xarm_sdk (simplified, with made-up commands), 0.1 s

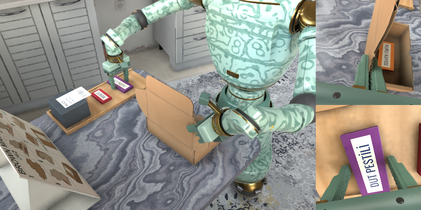R 496 -361 26, -1 0 -100, 100 0 -1, 66. L 614 140 164, -2 -76 -65, -100 4 -1, 2. Base. Camera 1082 493 752, -52 -55 -65, -70 72 -5
right.set_servo_cartesian([496.4, -360.8, 25.5, -179.6, 0.0, 89.8])
right.set_gripper_position(507)
left.set_servo_cartesian([614.1, 139.9, 163.9, -179.0, -49.8, -93.0])
left.set_gripper_position(18)
base.move(0.0, 0.0, 0.0)

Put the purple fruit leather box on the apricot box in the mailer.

right.set_servo_cartesian([496.9, -360.7, 25.4, -179.6, 0.1, 89.8])
right.set_gripper_position(483)
left.set_servo_cartesian([614.2, 139.9, 163.8, -178.9, -49.9, -93.1])
left.set_gripper_position(3)
